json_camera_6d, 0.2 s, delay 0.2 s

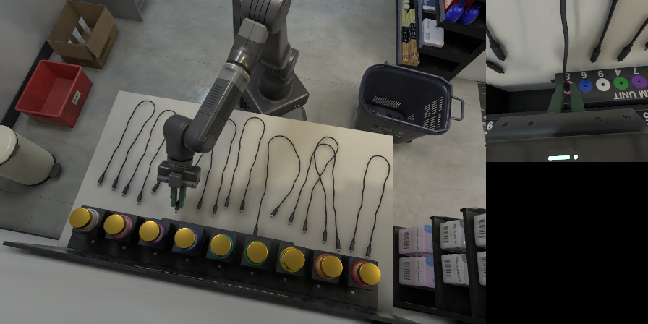R -192 120 825, -15 89 42, 98 19 -5, 11. Base. Camera 882, 1 -35 -94
{"arm": {"position": [-0.192, 0.120, 0.825], "rotation": [0.126, -0.407, 0.905, 0.981, 0.186, -0.053], "gripper": 0.011}, "base": [0.000, 0.000, 0.000]}

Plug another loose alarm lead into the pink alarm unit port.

{"arm": {"position": [-0.192, 0.125, 0.828], "rotation": [0.124, -0.407, 0.905, 0.982, 0.182, -0.052], "gripper": 0.000}, "base": [0.000, 0.000, 0.000]}
